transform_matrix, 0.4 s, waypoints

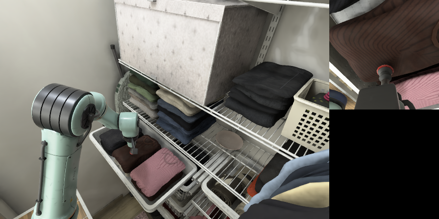R 640 115 105, 0 0 -100, 99 -17 0, 0. Camera 347 -402 793, 56 58 -59, 74 -67 4
matrix: 0.172 0.985 0.000 0.640 0.985 -0.172 0.001 0.115 0.001 -0.001 -1.000 0.105; gripper: 0.000

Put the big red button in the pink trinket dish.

matrix: 0.172 0.985 0.001 0.640 0.985 -0.172 0.002 0.110 0.002 0.001 -1.000 0.133
